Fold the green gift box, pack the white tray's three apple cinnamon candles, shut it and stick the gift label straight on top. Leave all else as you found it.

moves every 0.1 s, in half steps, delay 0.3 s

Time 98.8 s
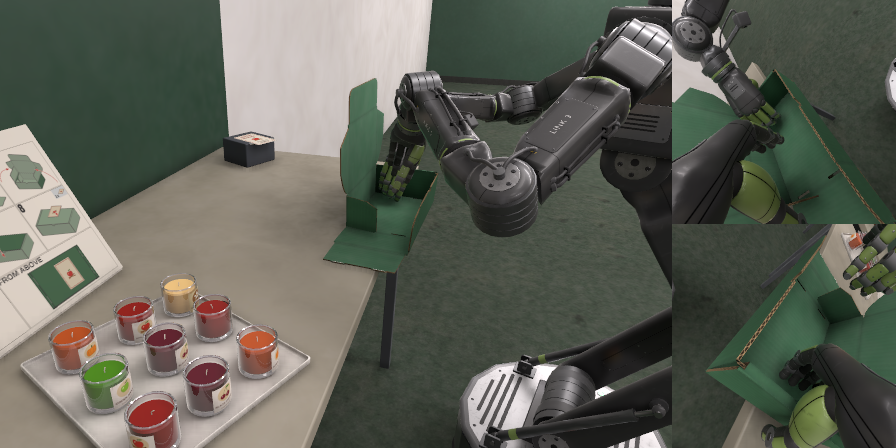C525 R543611553483595527462519410057t515511624i521583625m504582625r488583621l473585609e627562589 L537587497474596500472492404096t515512623i521396625m504393625r487393621l472395602e562561408

R499502496502504488500 L537510476542498486500e601542470
R502510499 L529538480533498489500
R502516501 L516562488521498492500
R504524501 L501574498509500497500
R503526503t500502501i500502501 L476562509501504498500
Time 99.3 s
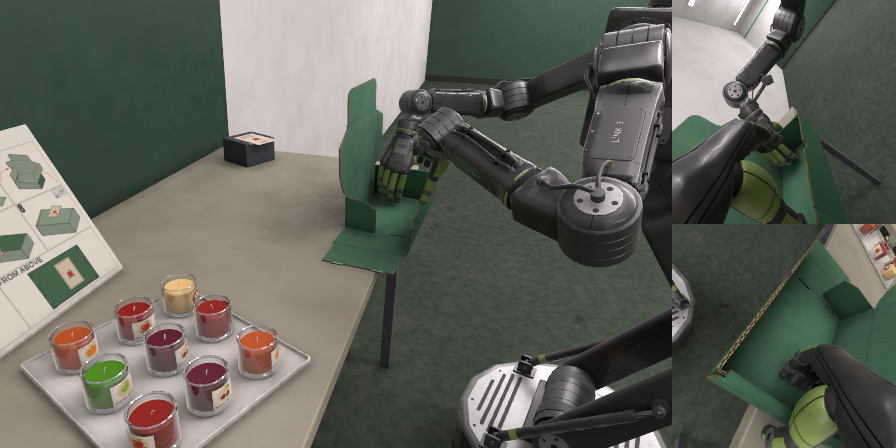C525 R543612551499596529463527411057t515510624i521582625m504582625r488583621l473585609e619559584 L550586492489589545475541413096t515512623i521396625m504393625r487393621l472395602e591565389

R505526504i500504501 L449528522497506497500
Rt501505501 L438504538495510496500
Ri500505501 L444498552494512494500
Rt501507500i500506501 L463498566492516491500
Rt501508500 L487498576494522492500
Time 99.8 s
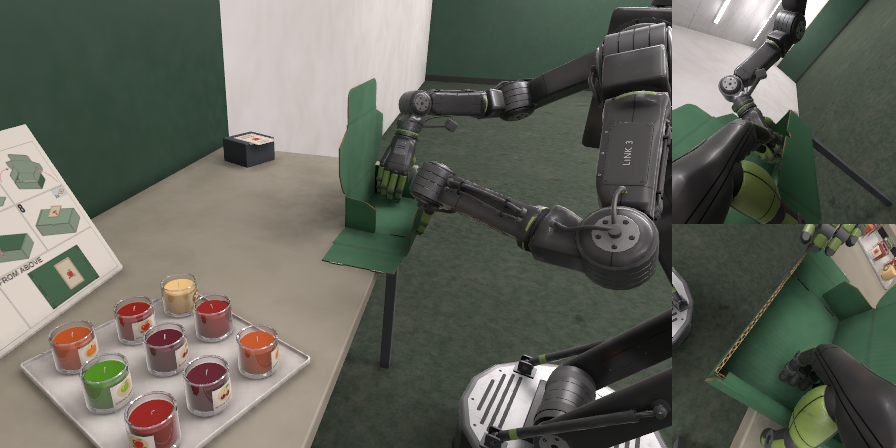C525 R543612551498596528463525411060t514507624i521580625m504582625r488583621l473585609e620559584 L547600493493586551475548416096t515512623i521396625m504393625r487393621l472395602e591572395

Ri501507501 L515496574496528493500t497498500
Rt501507501i501508501 L538496560498530491500t497497501
R505526504i501509501 L552498543500530492500
L553498525502526492500t499497501
Ri501509501 L538498512502518494500t500497501
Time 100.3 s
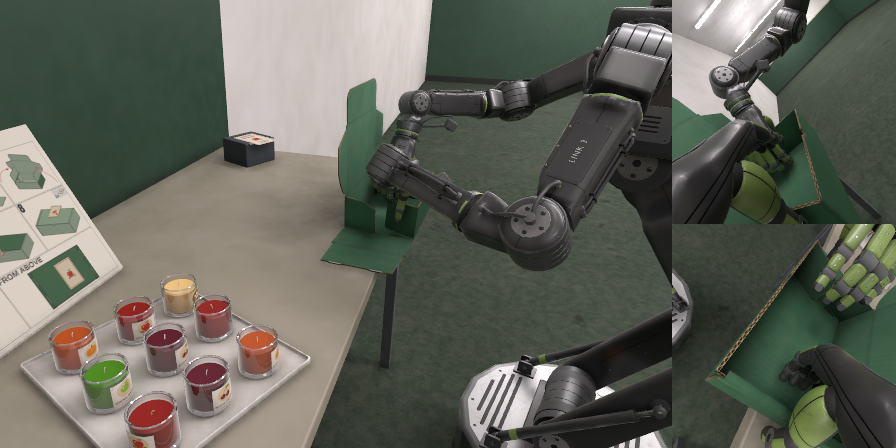C525 R542612551498596527463525411056t515510624i521580625m504582625r488583621l473585609e620559584 L542599511510589545461545420096t515514622i521396625m504393625r487393621l472395602e571576417

Ri501509501 L518500503
Ri500510500 L489500495500496500500t502498501
L458500487499482504500
Ri500511500 L439500467500472508500
L438502437502464509500t502500500
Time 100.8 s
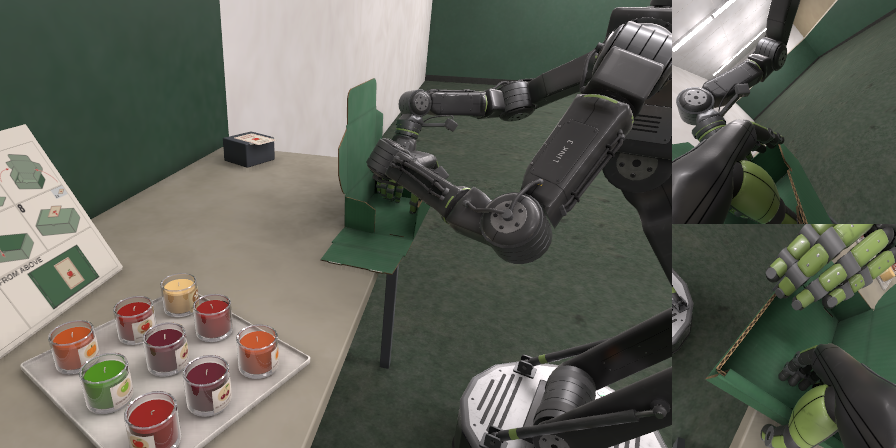C525 R543612551498596527463524411056t515511625i521581626m504582625r488583621l473585609e620559584 L552599516522587543451548427096t513512623i521396625m504393625r487393621l472395602e570578420

L451506408501458496500t501501499
Ri501512500 L468510386501456475500t500502499
L480514373502452459500
Rt500505500 L488516369503450449500
Ri501513500 L491516370505450443500
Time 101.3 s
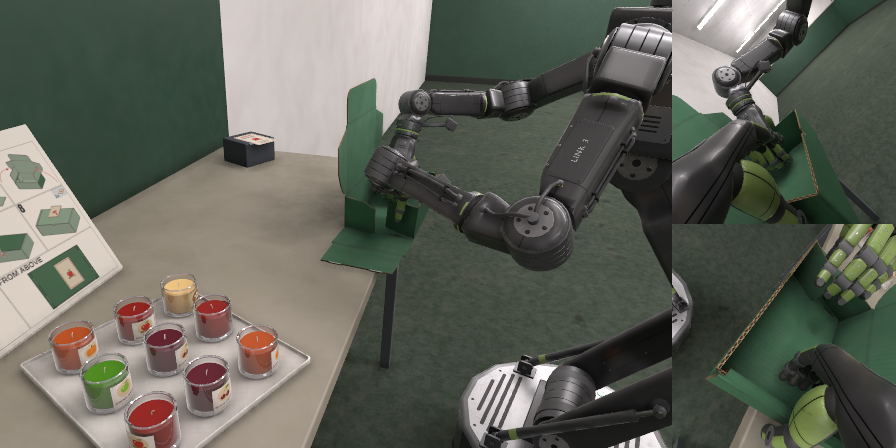C525 R543612551498596527463525410056t515511625i521581625m504582625r488583621l473585609e620559584 L538600500508588548475548416096t515511623i521396625m504393625r487393621l472395602e580573404

L493512372505450443500
Rt500504500 L495510379505450441500e565470457
Rt500503500i500514499 L497512386508450440500e559472466
R504528501 L502520404512452441500
L513534431516454442500
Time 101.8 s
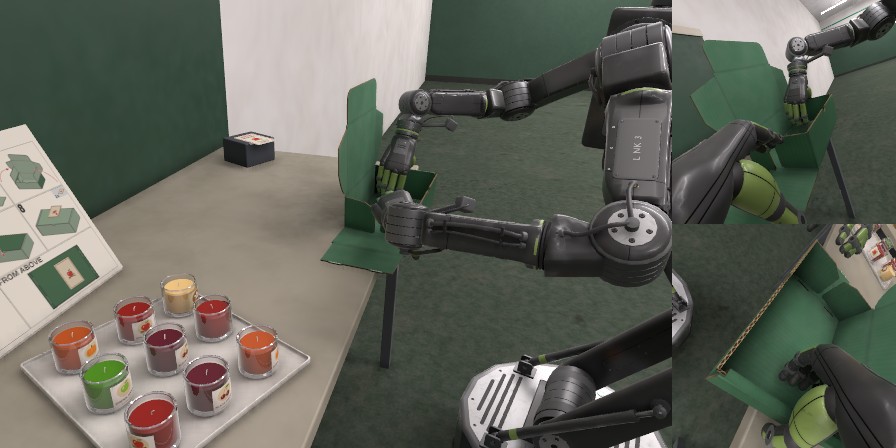C525 R543612551498596527463525411055t515512624i521581625m504582625r488583621l473585609e620559584 L536603465523577559538548421096t515512623i521396625m504393625r487393621l472395602e600566387

Rt500502501i501515500 L520546454519456443500
L524552470523456446500
L523548480521462452500
Ri501515500 L517538486517470463500
Ri501516500 L509524492511480476500e520504504
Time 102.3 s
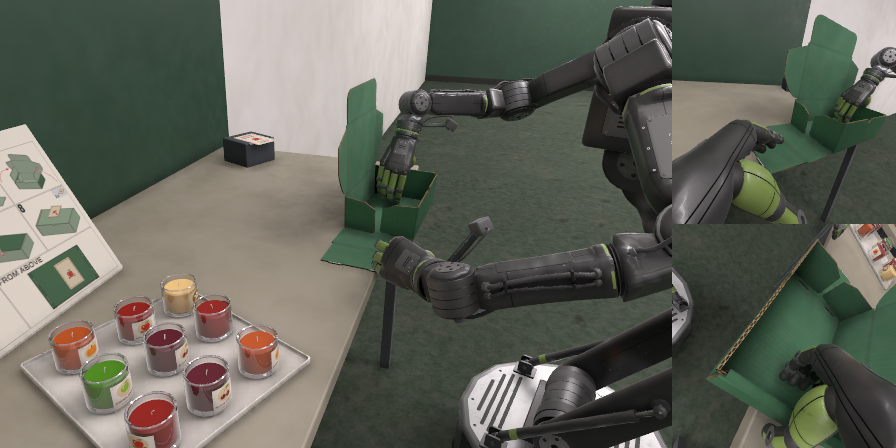C525 R543612551498596528463525411056t515511624i521581625m504582625r488583621l473585609e620559584 L538609446529555578583526450096t515512623i521396625m504393625r487393621l472395602e612565385

Rt501504500
hold
L497500503498500499500
Ri501517499
hold
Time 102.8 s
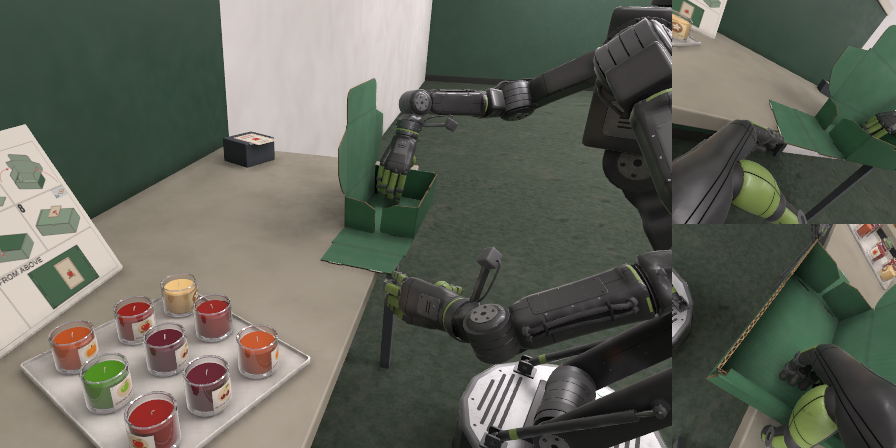C525 R543612551498596528463525411056t515511625i521581626m504582625r488583621l473585609e620559584 L542616442522536591597505475096t515512623i521396625m504393625r487393621l472395602e620568387

L494514506
Ri501518499 L485544516500502500500
L486552533
Ri501518498 L498534554
Ri501519498 L508500557499500502500
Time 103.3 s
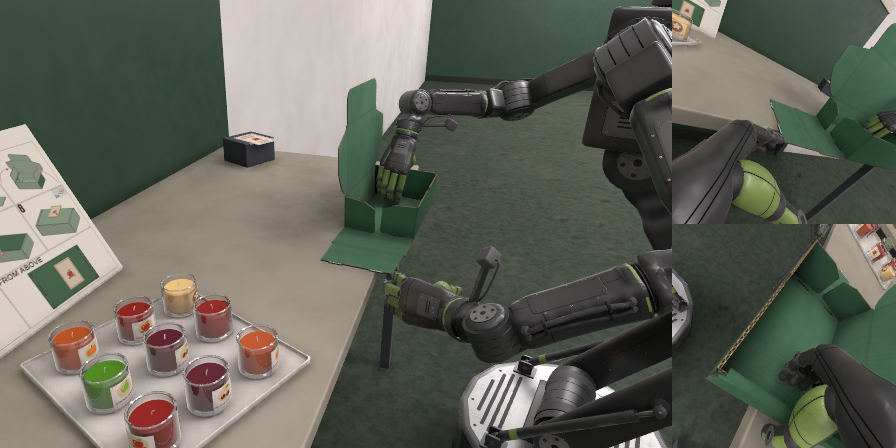C525 R543612551498596527463525411056t515511625i521581626m504582625r488583621l473585609e620559584 L542619443522536590597505474096t515512623i521396625m504393625r487393621l472395602e618571389

L508464542501502504500
Rt500502499 L503438524500504508500e513474477
L499424516500506515500e510470474
Ri501519499 L494422521498510520500e501474477
Rt500501500 L489428530490516526500i501497499e486476479
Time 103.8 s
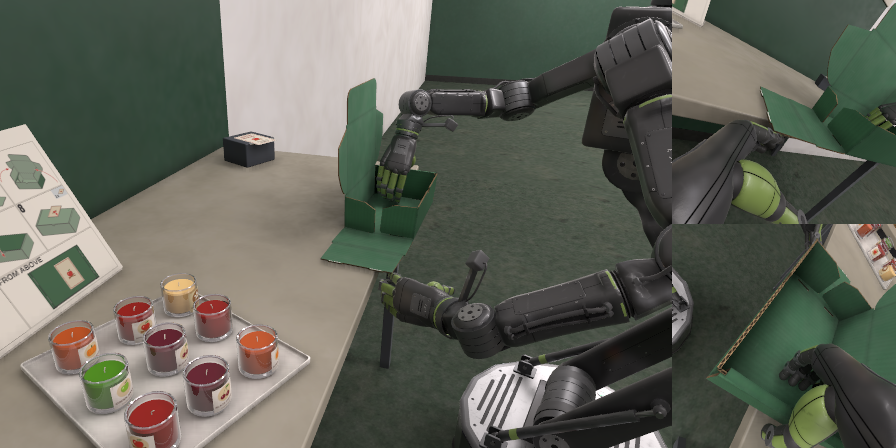C525 R543612551498596528463525411056t515511625i521582625m504582625r488583621l473585609e620559584 L542620454523536590596507473096t515512623i521396625m504393625r487393621l472395602e619572390

Ri501520499 L486436538484520531500e470476481
Rt500500501i501521499 L485446542482524532500e459476483
L482458538481526534500i501497499e449480489
Ri502521499 L481470534484528533500e445486494
Ri502522498 L480478532486528533500i501498499
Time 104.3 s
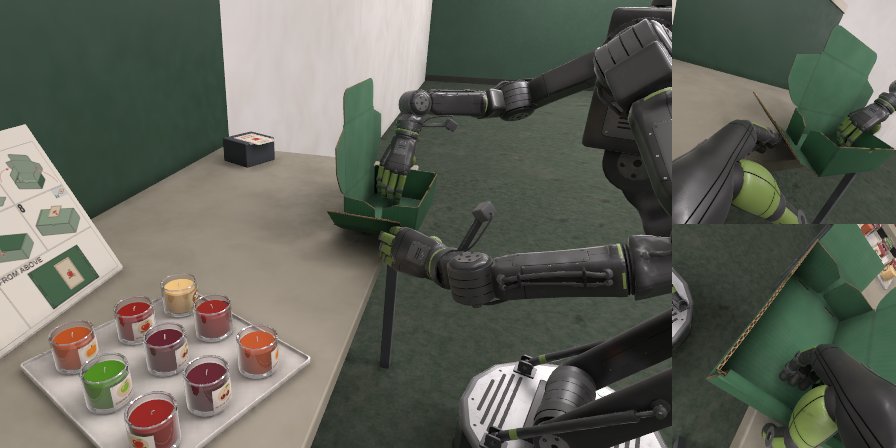C525 R543612551498596528463525411055t515512624i521581625m504582625r488583621l473585609e620559584 L540602461525549583588525459096t515512623i520395624m504393625r487393621l472395602e614565385

L478482531486530533500
L477482533486530533500
L479484535486530533500i501497499
Ri501523498 L480486540487530536500
L478488544490532541500i501495498
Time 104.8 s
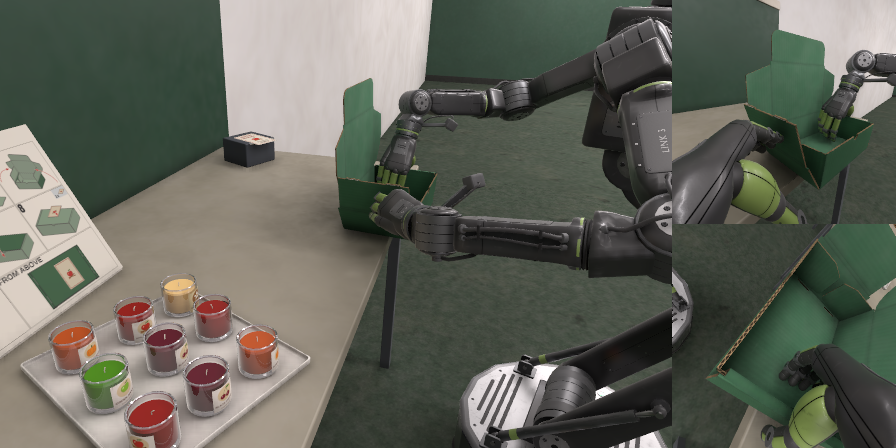C525 R543612551498596528463525411057t515510624i521582625m504582625r488583621l473585609e620559584 L536595469526569567562541433096t515512623i521396625m504393625r487393621l472395602e599562385

L480492544492530539500
L485494537493526531500e457498518
Rt500502500i501524497 L491496524496516522500e472494510
Le491498503
L499498504
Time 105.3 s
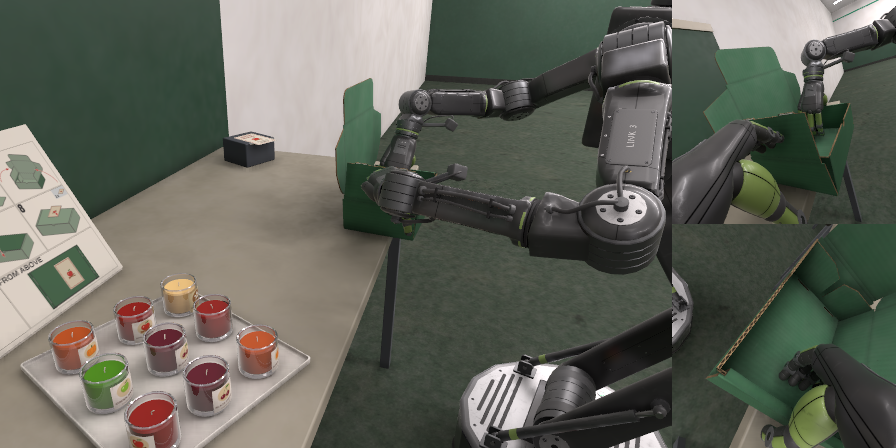C525 R543612551498596528463525411057t515510624i521582625m504582625r488583621l473585609e620559584 L530593479517583553525549416096t515512623i522395624m504393625r487393621l472395602e585562390

hold
Ri501524497
Ri501525497 Li500495498
hold
L497504503
hold
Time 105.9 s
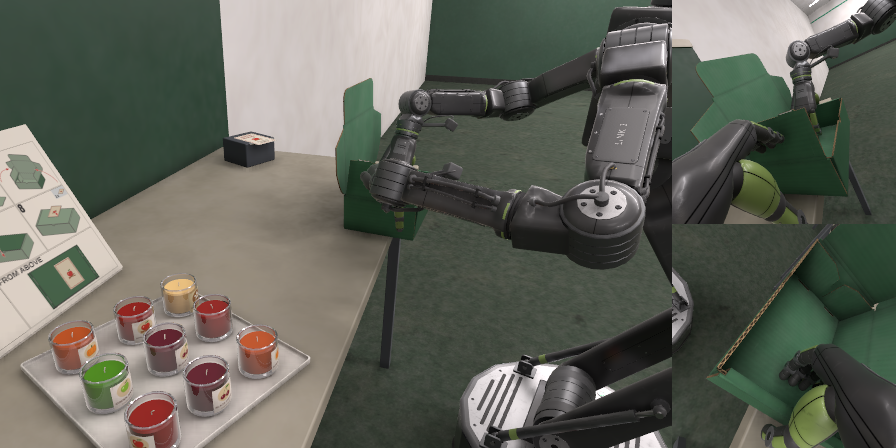C525 R543612551498596528463525411056t515511624i521582625m504582625r488583621l473585609e620559584 L529592481514585552518549415096t515512623i522394624m504393625r487393621l472395602e584562391

hold
Li499498499
hold
L499500504498502501500t500492502i500504501m500506500r500505500l500503502
L496498513495506511500i500505501
L493496523492512520500i501505501m500506500r500505500
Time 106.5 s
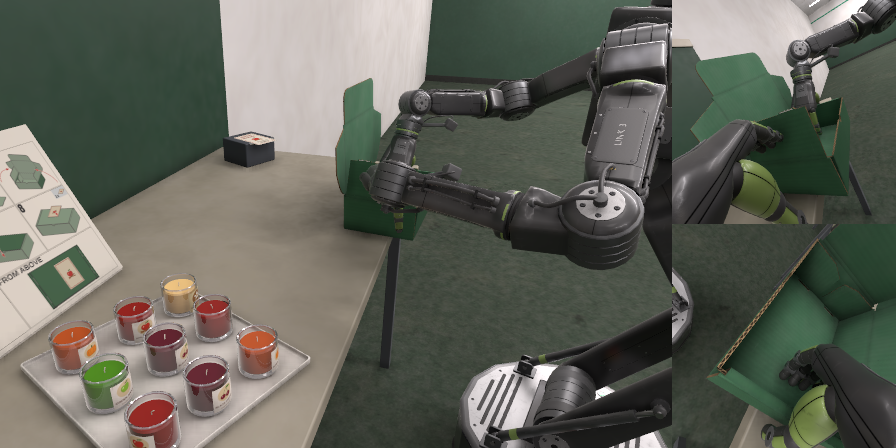C525 R543612551498596528463525411056t515511624i521582625m504582625r488583621l473585609e620559584 L529592481514584552518549415096t515512623i521393624m504393625r487393621l472395602e583562391

L492494527490514526500m500506500r500505500l500503502
Ri501524497 L493494529487514528500m500506500r500505500l500504502
Rt500501501i501524498 L495496530487514528500i500496498m500506500r500505500
L495498530487512528500t500504499i500495498m500505500r500505500l500502501
L496502532488512526500t500505499i500494498m500505500r500505500
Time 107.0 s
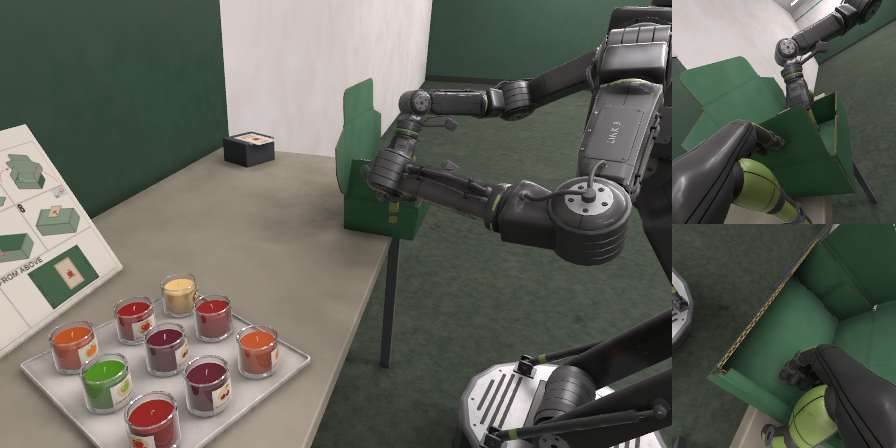C525 R543612551498596528463525411056t515511624i521582625m504582625r488583621l473585609e620559584 L528592484506588546506546411087t515504625i521405627m504401625r488400621l472399604e580561392

Rt500502500 L498504533488514526500i500489497m500505500r500505500l500502501
Ri500505500m500499500r500494500l500494500 L498508533492516527500m500505500r500505500l500503501
Rt500506499i500498500m500498500 L500514529494516527500m500505500r500505500l500503501
Ri500497500 L498518527498516527500m500505500r500505500l500502501
L499520525501516525500m500505500r500505500l500511502
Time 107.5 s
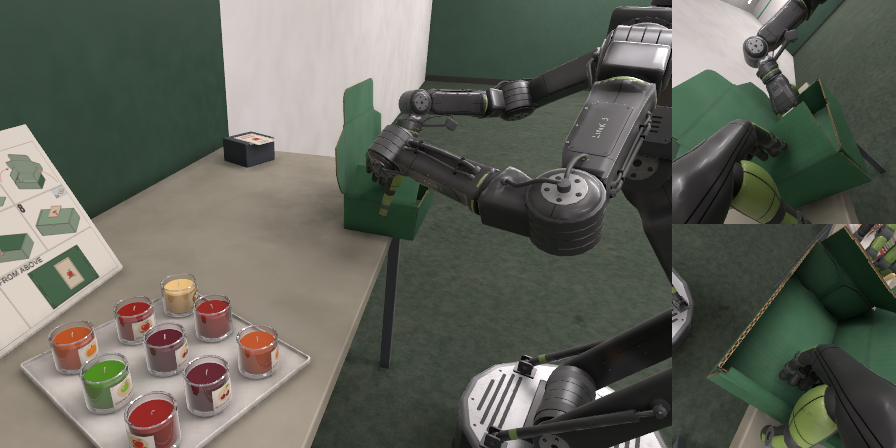C525 R543612552498596527463525411057t515510625i521582626m504582625r488583621l473585609e620559584 L526592492486592536481533408086t515509624i521404627m504411625r488409621l472403606e573561397

Rt500504500 L503530524496512522500m500505500r500505500
Rt500503500i500501500m500501500 L505536525488504519500m500505500r500505500
Rt500502501 L499534516487498515500m500505500r500505500l500505500
Rt500501501 L494528505490496514500m500504501r500505500l500505500
Ri500502501 L490526499492494514500m500504501r500505500l500506500
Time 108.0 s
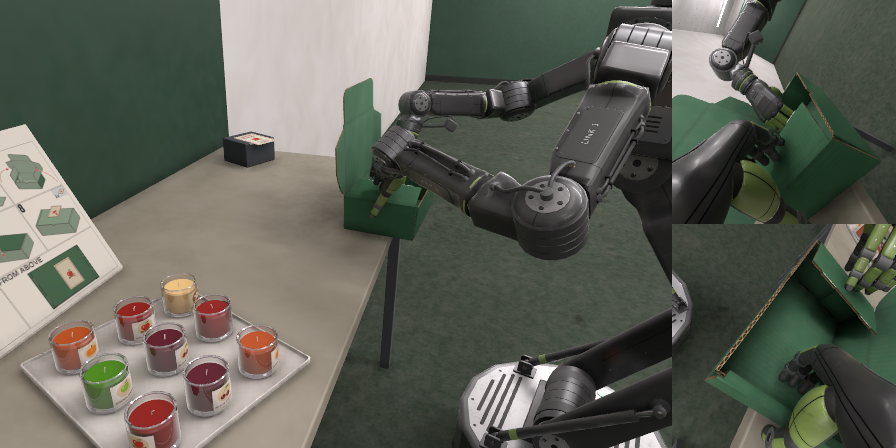C525 R542612551498596527463524410055t515510624i521579625m504581625r488578621l473580609e620560584 L526598498471589536463524410084t515509624i521399626m504420625r488417621l472416609e572565401

Rt501503501m500501500 L490530499493492517500t500492502i500501500m500501500r500493500l500492500
L488530498493492517500
Rt501503500 L487526496493492517500
Rt501505500 L487520496491492516500
Rt501507500m500499500 L490516499492492512500r500499500
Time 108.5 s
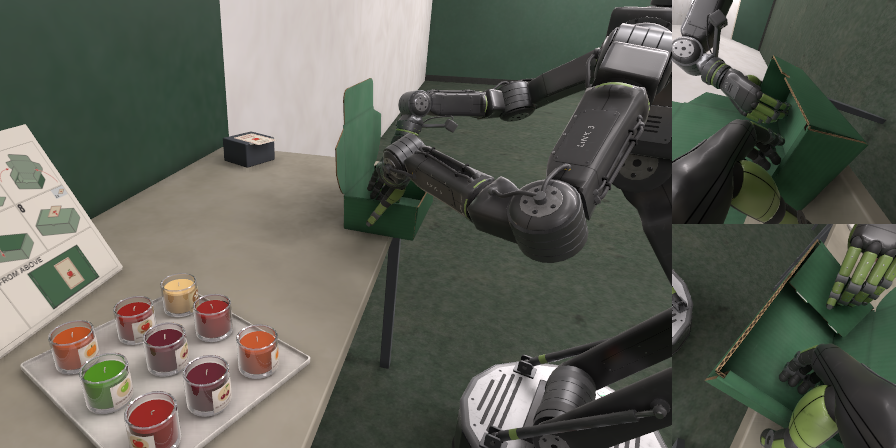C525 R542612551498596527463524410060t514506624i521579625m504582625r488578621l473580609e620559584 L524605499456586527465511407078t515505625i521401626m504421625r488418622l472416610e574567402

Rt501505501 L492510500494496506500t500499500i500496499
L494506498497498503500
Rt500503501 L496504499
Rm500501500 Lt500499500i500499500
Rt501503500 Lt500498500m500503500
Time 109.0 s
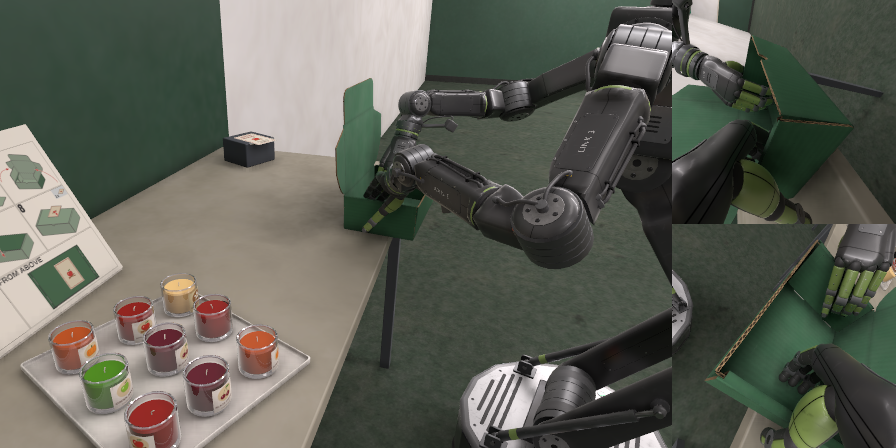C525 R542612551498596527463524410058t515507624i521579625m504581625r488578621l473580609e620559584 L521609498446582519469502405074t515500626i521403627m504420625r488414621l472412609e575569403

Lt500497501i500501501
Rt501504500 Lt500496501i500502501m500504500r500501500
Lt500495501i500503501l501501500
Lt500495500m500504499
Lt500495500i500502500m500504499
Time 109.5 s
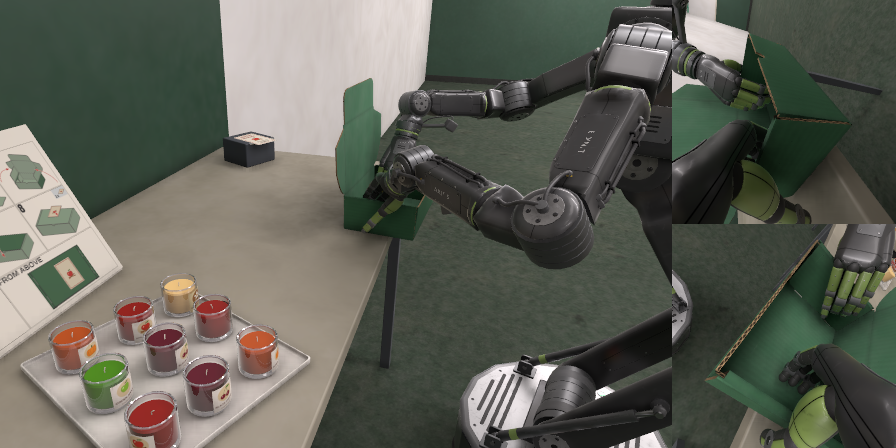C525 R542612551498596527463524410059t515506624i521579625m504582625r488578621l473580609e620559584 L521609498446582519470502405072t515498627i521402627m504421625r488414621l472412609e575569403

Rt500503501i500503501 Lt500496500
Lt500496500i500501500m500504499
Lt500495500i500499500m500505500
Lt500495500i500499500
Lt500495500i501500500m500505500
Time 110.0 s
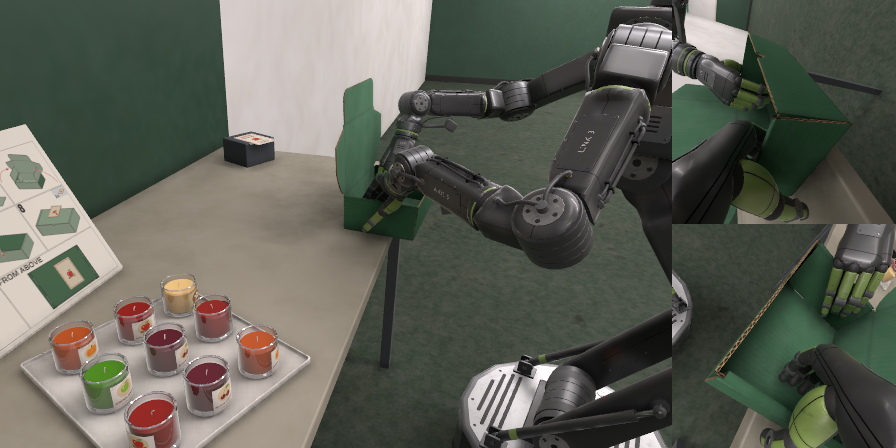C525 R542612551498596527463524410060t515506624i521579625m504582625r488578621l473580609e620559584 L521609498446582519470502405060t515490627i520409628m504422625r488415621l473413609e575569403

Rt501506500i500502500 Lt500495500i500502500m500506499r500501500l500501500
Rm500499500 Lt500495499i500503500
Lt500494499i500503500m500506499r500501500
Lt501494499i500503500m500507499r500502500l500501500
Rt500503501 Lt502479492i500520496m500524497r500512500l500511500
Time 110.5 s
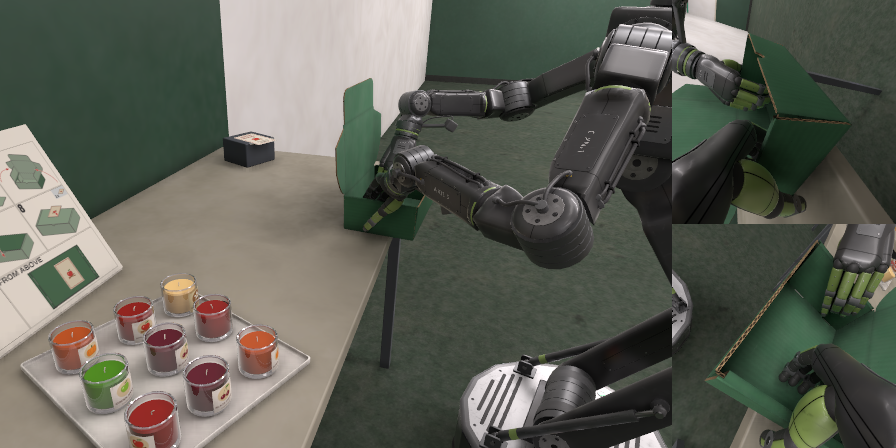C525 R542612551498596527463524410059t515507624i521579625m504582625r488578621l473580609e620560584 L521609498446582519470502405051t515483627i521410628m504424625r488415621l473414609e575569403

Rt500502501m500501500 Lt501480492r500518500l500518500
Ri500502501 Lt501485493i500514496m501522496r500516500l500515500
L495498496t501484494i500512497m501526494r500516500l500516500
Lt501483494
Rt501505500 Lt501481493i500509498m502525492r500505499
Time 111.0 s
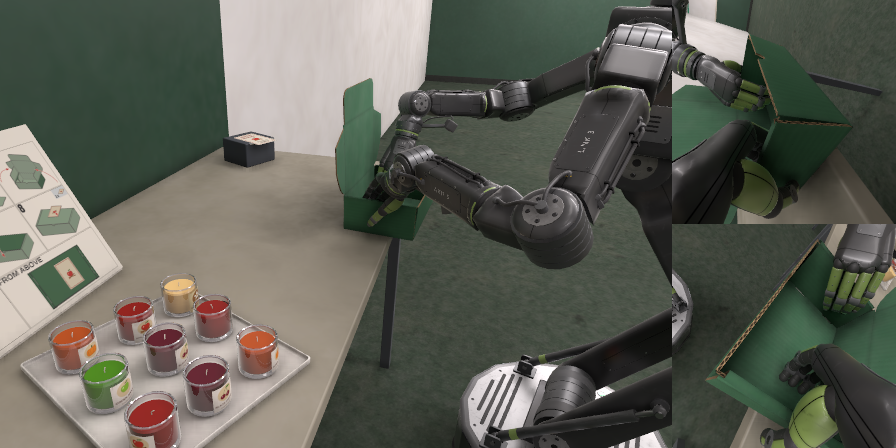C525 R542612551498596527463525410060t514506624i520580624m504582625r488578621l473580609e619559584 L522609499446582519469502405020t516466621i521429625m503432627r488430622l473428609e575569403

Lt502477491r501506498
Lt503476489
Ri501501501 Lt502475489m500524490r500504498
Rt501501501
Lt502474488i499508498m501525489r500505498
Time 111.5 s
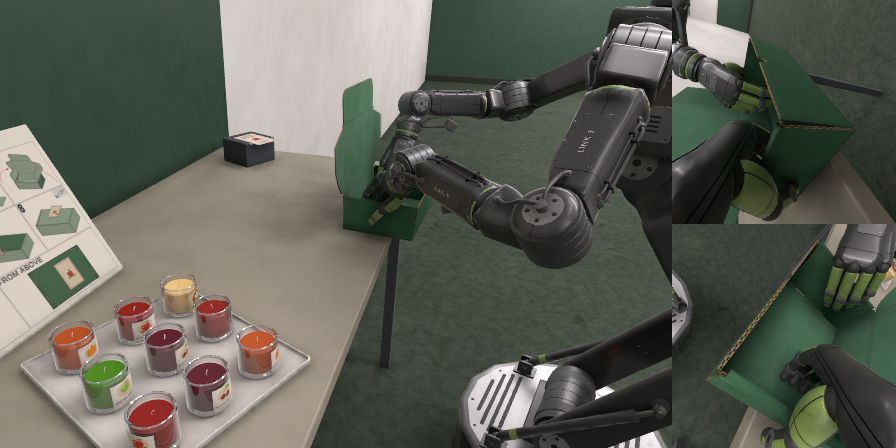C525 R542612551498596527463524410058t514509624i520580624m504582625r488578621l473580609e619559583 L522609499446582520469503405018t517468623i521433624m505435630r488439622l473441609e575569403

L495510496
L497522497
Rt501505500i500500501m500499500 L499532496t499472487m495526488r501503499
Rt501507500 L500540494t500473488i499510497m495524490r501504498
L497544495
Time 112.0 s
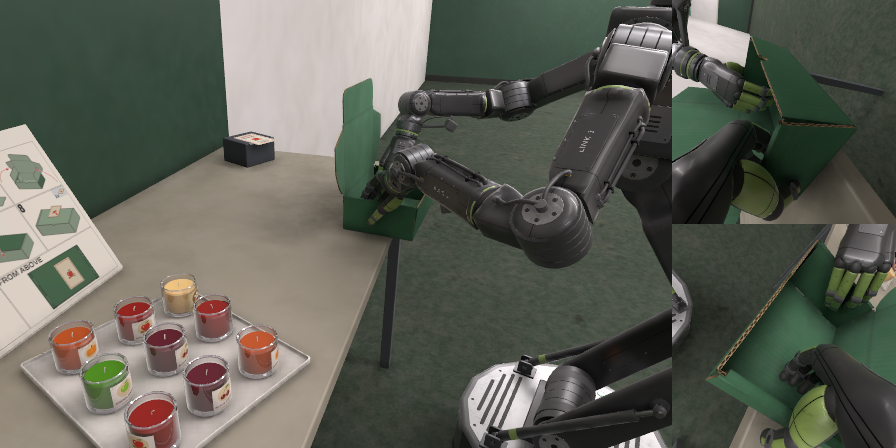C525 R542612551498596527463524410060t514507624i521580625m504582625r488578621l473580609e619559583 L521608500445581521469503405018t520468623i521435624m510436629r487440621l473441609e575569403

Rt501504500 L495548494
Rt501501500 L498550493
Ri501501500 L498550493
Rt501500500m500501500 L496550493
hold
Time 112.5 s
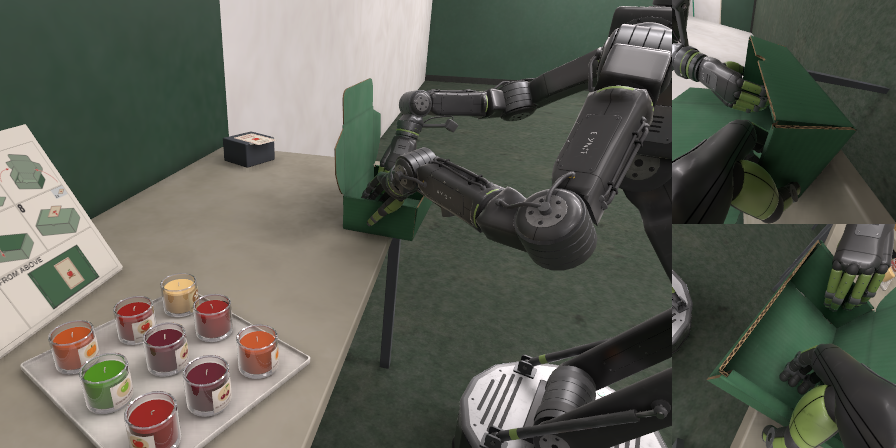C525 R543612551498596527463524410055t514511624i520581625m504581625r488578621l473580609e619559583 L521609500444580522469504405018t517469622i521436623m509437629r488440621l473441609e576570403

Rt501500501
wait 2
Lr500502500
Rt502505500i501499501m500499500
Rt502507500i501498501 L496550493
hold
Rt501504500i501499501
Rt501501500i501500501
hold
Rt501500500m500501500
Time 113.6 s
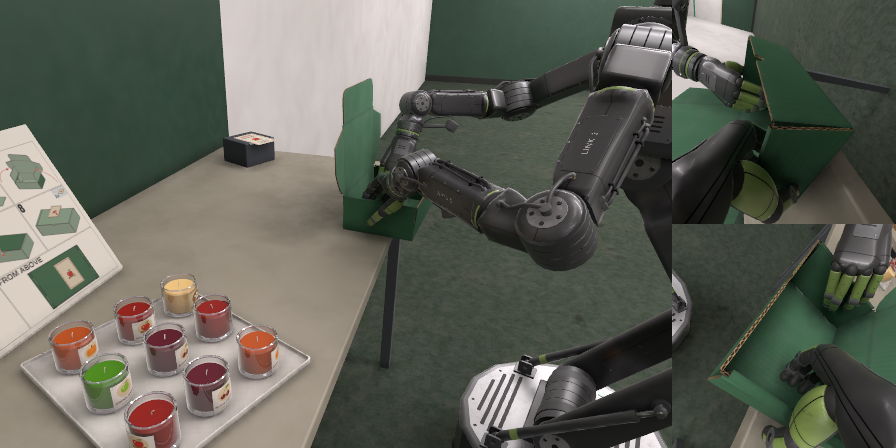C525 R543612551498596527463524410056t514510624i519580625m504582625r488578621l473580609e619559583 L521610500443579522469504405018t516470622i521436623m509437629r488440621l473441609e576570403

hold
Rt501500500
Ri502501500 L496548493
L495536494494500494500
Rt501500501 L497524497495500496500
L495514496t503472488r500504499
Ri501502501 L495504496
L494502494
Rt500506500i501500501m500499500 L493502489495498496500
Rt500509500i500499501 L493500489
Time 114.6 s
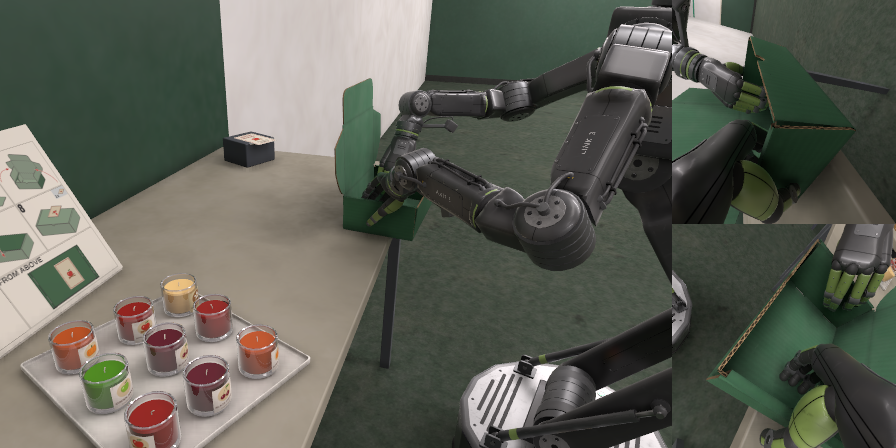C525 R542612551498596527462524411060t515506624i520581624m504582625r488578621l473580609e620560584 L521609500444580522469504405018t517470622i521436624m509437629r487441621l473441609e575570403

L495500490
Rt500504500 L495500490496498499500
Rt500502500i501499501 Lt500475489i499508497m496523490r501505498
Rt501500500i501500501
Rm500501500
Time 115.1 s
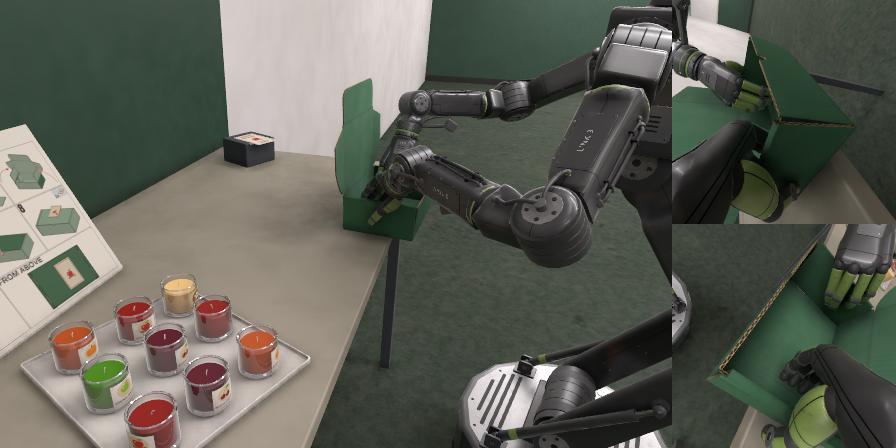C525 R542612550498596527463524410055t515511624i520581624m504581625r488578621l473580609e620560584 L521609499446582520469503405014t518467622i521437624m509438629r487441621l473441609e575568403

Rt500500501
Lt500474489i499507498m495522491r500503499l500501500
Lt500473488i499509497m495523490l500505500
Rt500502500i501501501
Rt501505500i501500501m500499500 L498498501t501474488i500508498r501504499l501504499
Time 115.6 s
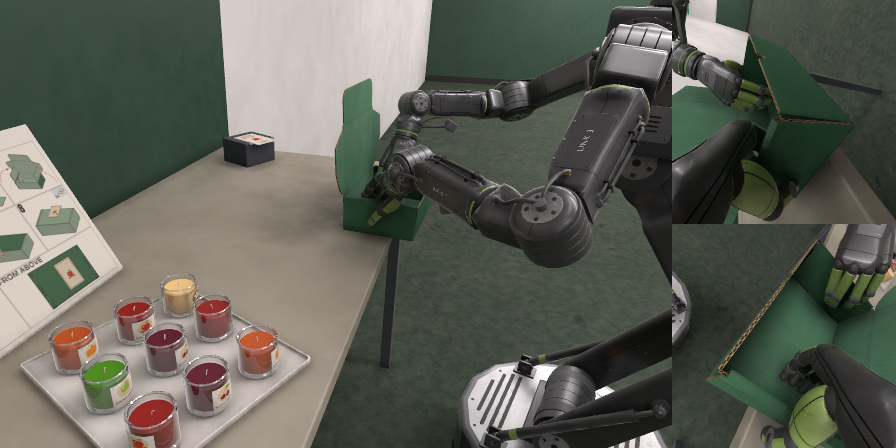C525 R542612550498596527463524410059t515508624i520581624m504582625r488578621l473580609e619560584 L521609498446582519469502405009t518465622i521440623m508441628r488442620l473441609e575568403

Rt501506500i501499501
Rt500504500
Ri501500501
Rt500501500
Rm500501500 L498506499
Ri501501500 L498514499
Rt500501500 L498520499
L498526499
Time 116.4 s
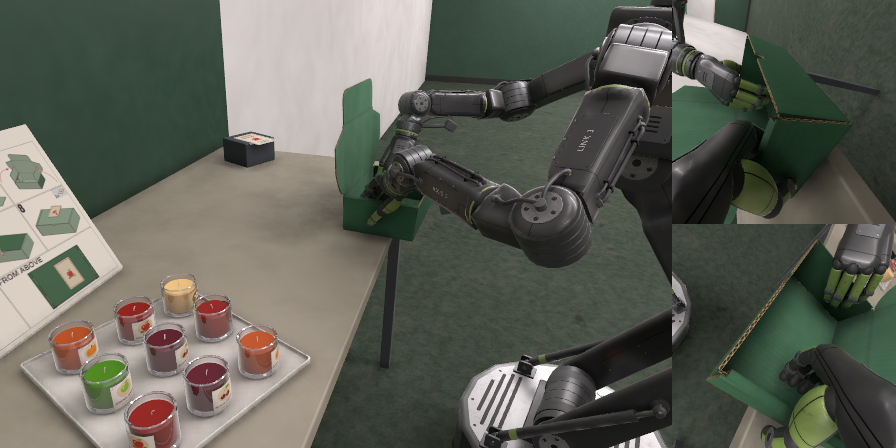C525 R542612550498596527463524410057t515509624i520581625m504581625r488578621l473580609e620560584 L521609498446582519469501405004t517463622i521444623m506444628r488443620l473443610e575568403

Ri501501501 L498530499
Rt501500500 L498534501t504472487i499508497r500502500l501503499
L496534501
L496534499
hold
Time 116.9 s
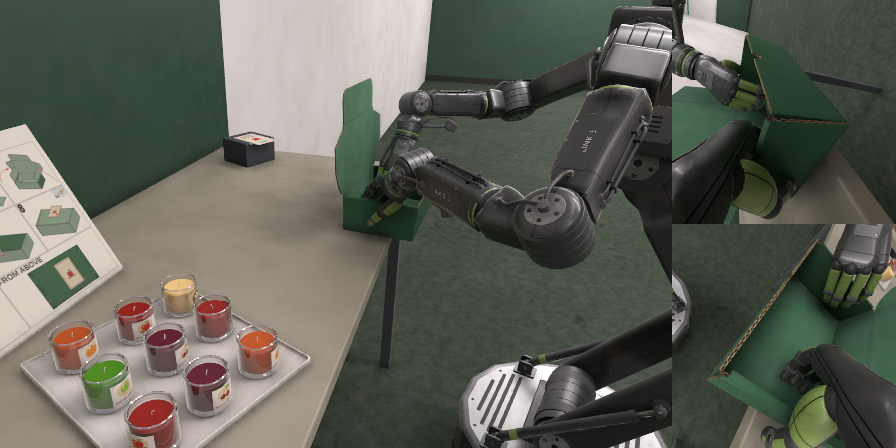C525 R542612550498596527462524411058t514509624i520581624m504582625r488578621l473580609e619560583 L521610498445581520469502405003t515463622i521444622m506445628r488443620l472443610e575569402

hold
R503520505503500497500 L496524501
R501508504t500499500i501503501m500502500r500503500l500503501 L496516501499498498500
R501482504t500496500i501507501m500506500r500509500l500507500 L496510501
R501450504504498499500t500494501i501510501m500509501r500513500l500512499 L495506503500500500500m499519491r500503499
R498422506501500502500i501508500m500507500r500511500 L498504501
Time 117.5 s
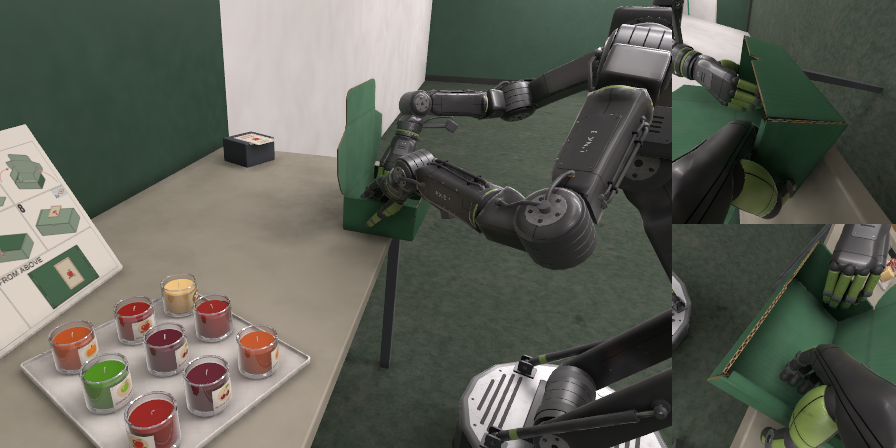C525 R542612550498596527462524411058t515508624i520581625m504582625r488578621l473580609e619560583 L521610498444581520469502405003t514463622i520445622m506445628r488443621l471443609e575569402

R502412507 Li500510495m500520490
R506410508499504502500l500502499
R511414512497508503500e500464527
R525440528494526506500 Lt503474487i500512495l499500500
R539470543493542510500 L499504502
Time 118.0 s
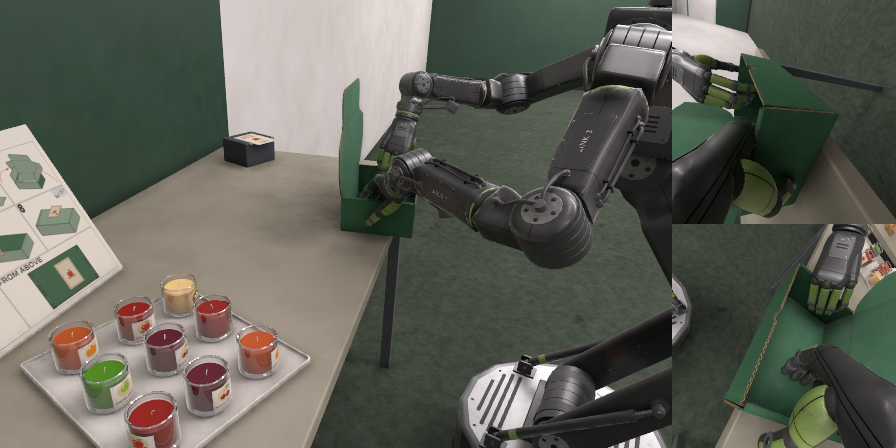C525 R542596552498596528462525411075t515502625i521592625m504591625r488592622l473592608e618553588 L520610498444580520469502405003t515462622i520443623m503445629r488444621l472445609e575568402

R547490552490552512500 L478504504499496498500
R549494552487552515500 L455504505499494498500m503520489l502502500
R549496552487552517500 L442504505497494497500
R549498552487550517500 L441504503497496497500
R549496552484550518500 L443504503497496497500
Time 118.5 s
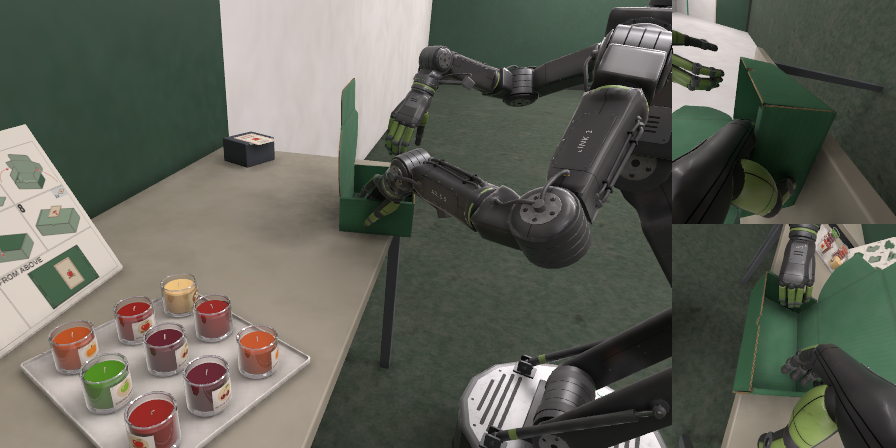C525 R551585561497598522433515427075t515502625i521592625m504592625r488592622l473591609e634555601 L517610498444581519470502405003t515462621i521442623m503446629r488445620l471445609e573569405

R549494552483550520500 L449504503497496497500t501475488r500502500
R549494552483548522500 L470504501499496498500
R549494552482546524500 L489504501
R549492552480546525500
R548490550480542525500 Lr500502499l500501500
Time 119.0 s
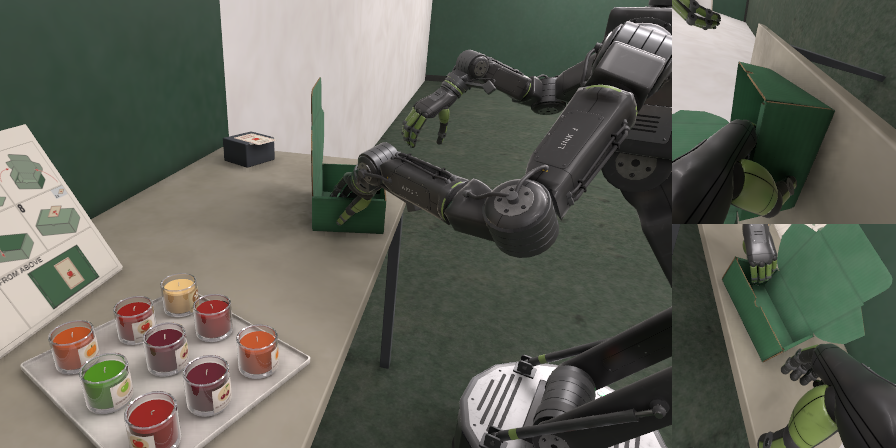C525 R563583575487599511407492465075t515502625i521592625m504592625r488592622l473591609e660561608 L502610499446583515474500404003t516462621i521442623m503446628r488446620l473447609e566569412

R540492541485534521500
R529494530489524515500
R516496515493514508500
hold
hold
